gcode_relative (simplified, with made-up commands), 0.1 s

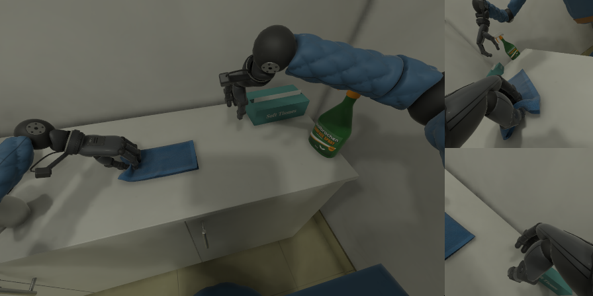R 598 -161 161, 0 0 -100, 100 8 0, 42, tips 17 18 124, 26 76 124, 6 76 124, -15 76 121. L 581 174 17, 1 -27 -96, 0 96 -27, 5, tips 18 -41 120, 25 -62 124, 6 -63 124, -14 -59 121. Camera 190 -19 489, 63 -16 -76, -24 -97 0

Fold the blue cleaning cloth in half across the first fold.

T1 G91 G1 X0.0 Y0.0 Z0.0 A0.0 B0.0 C0.0 S41.9
T2 G91 G1 X-0.6 Y-1.5 Z6.2 A0.5 B0.4 C-0.1 S0.0
T2 M100 (index) 0.0 1.1 0.2
